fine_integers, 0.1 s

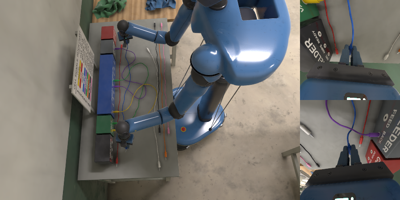R 491 -349 934, 5 -21 -98, 98 18 1, 11. L 492 402 933, 5 20 -98, -98 20 -1, 12. Base. Camera 276 700 2343, 4 -38 -92, -100 4 -6
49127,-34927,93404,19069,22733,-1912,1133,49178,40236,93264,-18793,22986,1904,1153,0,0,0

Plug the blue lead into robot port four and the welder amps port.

48086,-29686,93560,17110,24133,-1710,0,48197,40730,93445,-16865,24340,1713,45,4,5,0
